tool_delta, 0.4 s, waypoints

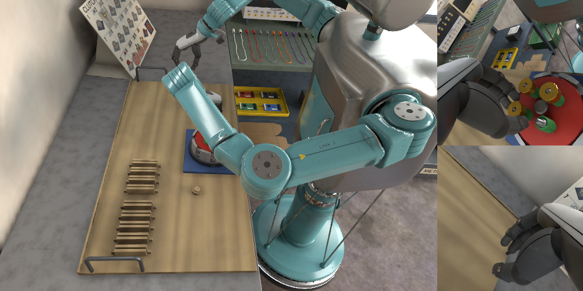R -66 582 945, 0 100 0, -100 0 -4, 26, tips 15 26 125, 24 68 125, 6 67 125. L 15 591 658, -1 100 1, -56 0 -83, 23, tips 17 -27 125, 24 -67 125, 6 -65 125. Base. Camera 1552, 6 72 69, 100 -8 0

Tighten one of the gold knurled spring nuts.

R500500500500500500501t500500500i500500500m500501500 L500500501499500417500t500500500i500500500m500500500 B500500500
